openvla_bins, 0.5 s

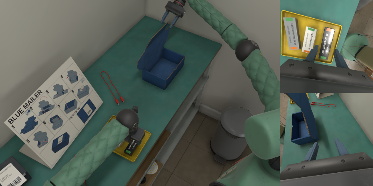R 158 -410 1598, -51 84 17, -78 -54 32, 54. L -29 206 1209, 9 49 87, 87 38 -31, 52. Base. Camera 1127, 1 -64 -77

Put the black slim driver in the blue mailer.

128 128 128 128 128 128 126 130 137 145 128 128 128 121 128 128 128
